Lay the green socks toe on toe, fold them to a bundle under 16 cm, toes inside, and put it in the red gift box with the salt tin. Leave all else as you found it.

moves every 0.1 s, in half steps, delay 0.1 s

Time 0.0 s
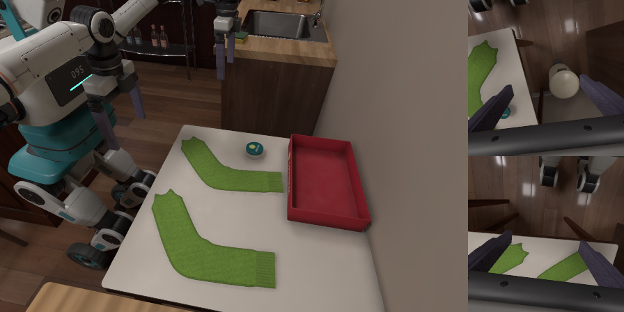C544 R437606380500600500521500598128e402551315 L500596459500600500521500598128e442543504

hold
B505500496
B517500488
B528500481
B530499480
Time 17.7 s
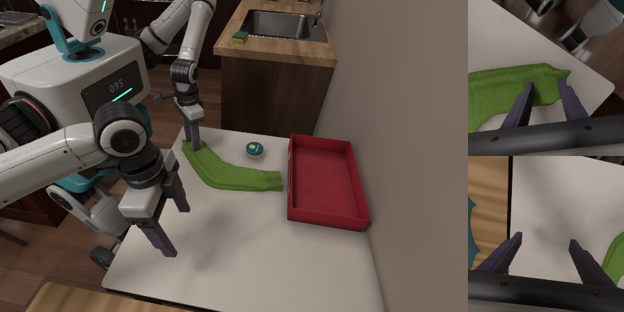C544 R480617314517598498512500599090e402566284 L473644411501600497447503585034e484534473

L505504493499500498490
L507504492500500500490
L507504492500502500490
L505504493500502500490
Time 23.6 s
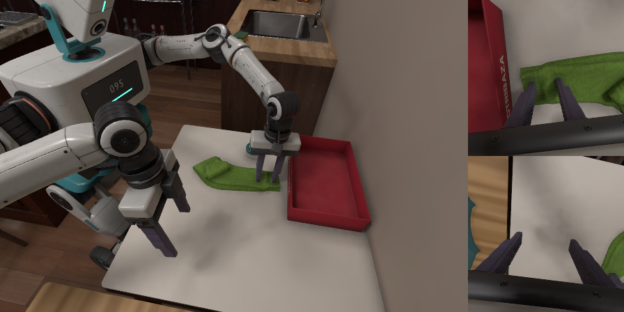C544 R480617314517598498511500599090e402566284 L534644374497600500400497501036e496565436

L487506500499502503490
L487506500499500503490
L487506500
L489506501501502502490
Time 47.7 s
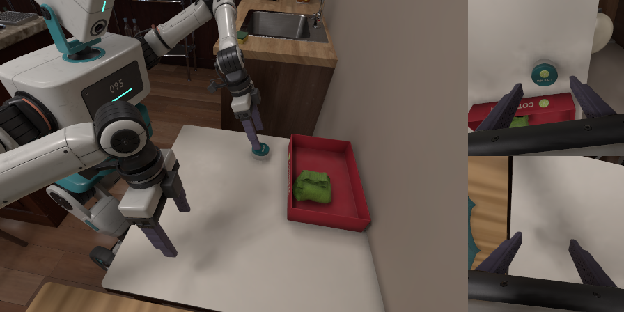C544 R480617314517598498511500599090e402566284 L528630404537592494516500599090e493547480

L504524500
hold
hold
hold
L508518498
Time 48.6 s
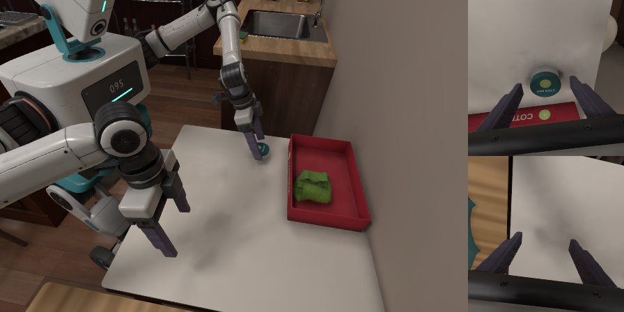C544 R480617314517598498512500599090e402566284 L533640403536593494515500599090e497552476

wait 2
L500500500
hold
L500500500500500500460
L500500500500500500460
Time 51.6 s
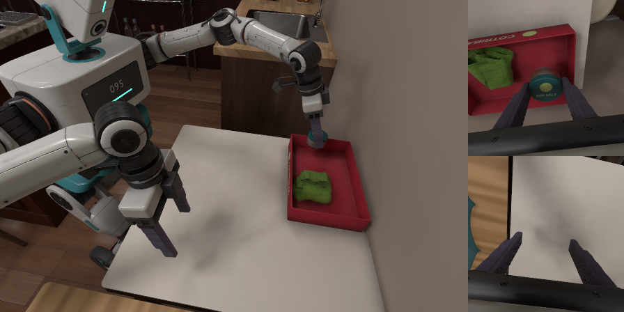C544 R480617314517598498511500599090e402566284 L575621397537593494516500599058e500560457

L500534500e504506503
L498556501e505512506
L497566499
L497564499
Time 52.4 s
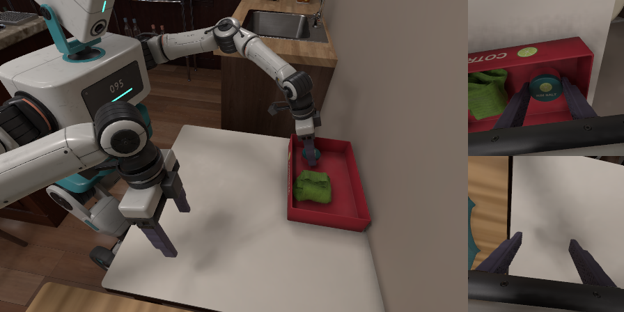C544 R480617314517598498512500599090e402566284 L575641396537593494516500599058e503567458

hold
hold
hold
hold
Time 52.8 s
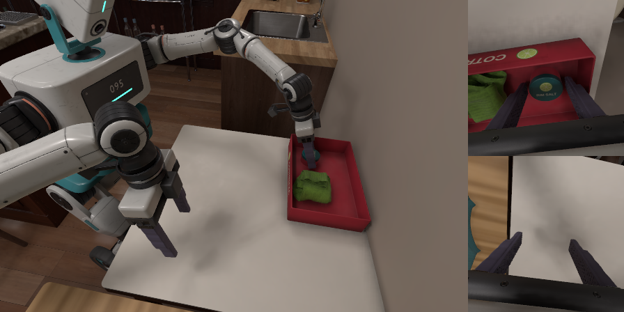C544 R480617314517598498512500599090e402566284 L575641396537593494516500599072e503567458

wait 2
L494482501
L488462504
L482438504
L473422504500500500528
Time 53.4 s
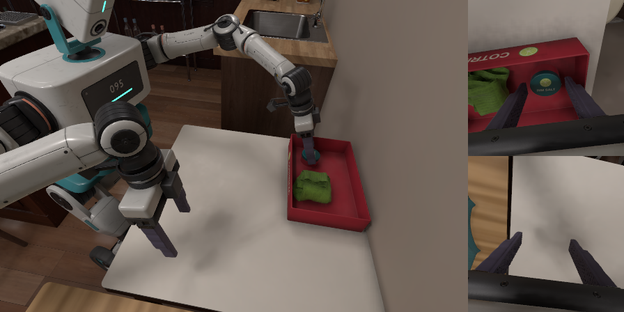C544 R480617314517598498511500599090e402566284 L573633397537593494516500599072e501562460

L458418505
L446424509
L436434512e477448534
L432444512e475452535
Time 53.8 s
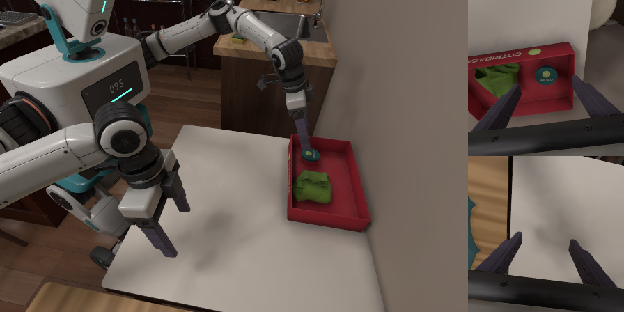C544 R480617314517599498511500599090e402566284 L561616399538592494516500599100e497551467

L442460509
L461474506
L481488503
hold
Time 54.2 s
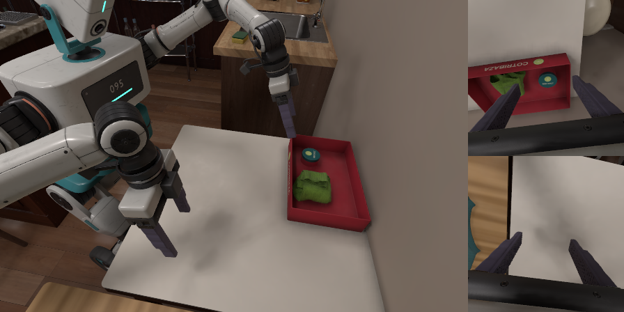C544 R480617314517598498511500599090e402566284 L552609400538592494516500599100e494546472

hold
hold
hold
hold
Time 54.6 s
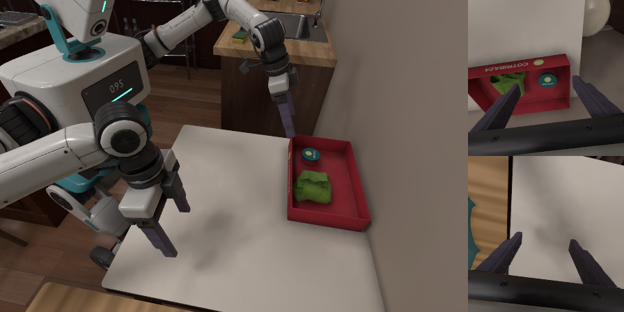C544 R480617314517598498512500599090e402566284 L552610400537593494516500599100e494546472

hold
hold
hold
hold
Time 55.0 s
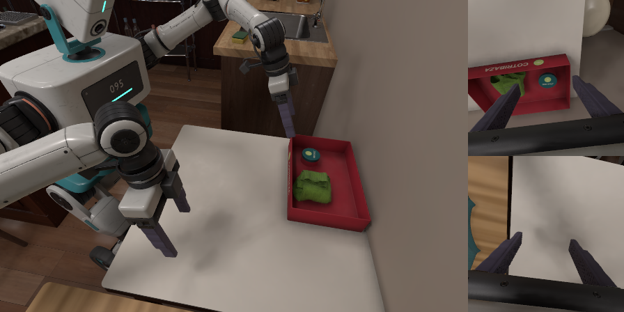C544 R480617314517598498511500599090e402566284 L552610400537593494516500599100e494546471

hold
hold
hold
hold
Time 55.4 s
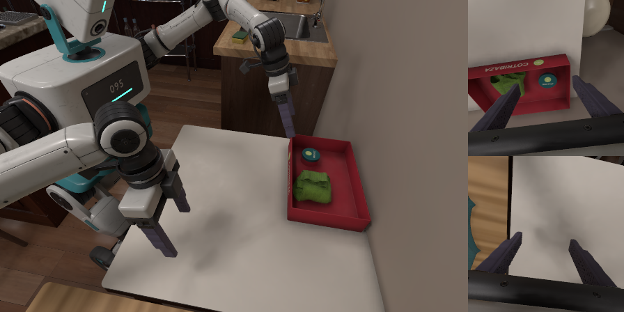C544 R480617314517598498511500599090e402566284 L552610400537593494516500599100e494546471

done
